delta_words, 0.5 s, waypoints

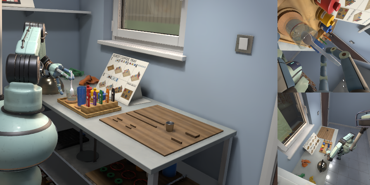R -393 408 1632, 85 37 -36, 38 -92 -4, 77, tips 0 -110 128, 13 7 148, -13 7 148. Base. Camera 560, 1 28 96, 100 -5 0

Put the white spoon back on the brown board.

R right 1 up 45 close 2i498500499m502500499
